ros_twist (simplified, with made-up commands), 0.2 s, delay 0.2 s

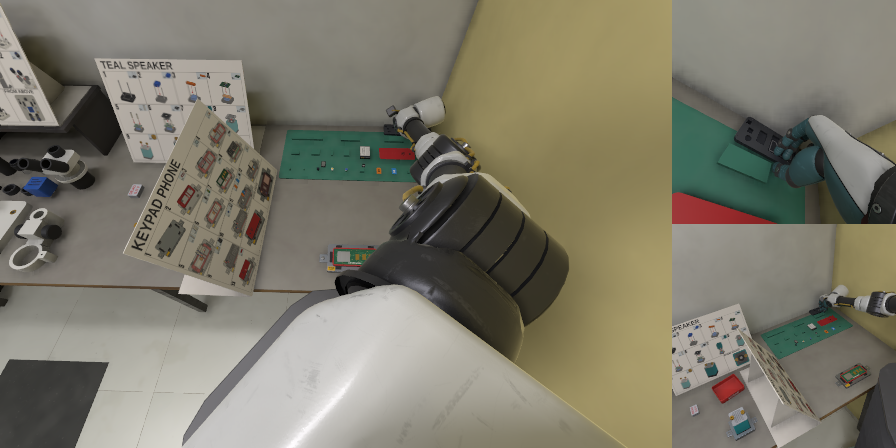R 329 -802 20, 9 -9 -99, 54 -83 13, 9, tips 15 34 125, 24 57 126, 6 59 125, -10 40 66, -22 39 60. Base. Head -50 60. Camera 33 -57 684, 32 -38 -87, -76 -64 0

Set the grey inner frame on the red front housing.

twist: {linear: {x: 0.000, y: 0.000, z: 0.000}, angular: {x: 0.00, y: 0.00, z: 0.00}}
gripper: {position: 0.000}
thumb: {thumb_x: 0.000, thumb_y: -0.004, thumb_z: 0.000}
index: {index_x: -0.003, index_y: 0.003, index_z: 0.000}
middle: {middle_x: 0.000, middle_y: 0.007, middle_z: -0.003}
ring: {ring_x: 0.000, ring_y: 0.000, ring_z: 0.000}
little: {little_x: 0.000, little_y: 0.000, little_z: 0.000}
cmd_vel: {linear: {x: 0.000, y: 0.000}, angular: {z: 0.00}}
head: {pan: 0.00, tilt: 0.00}
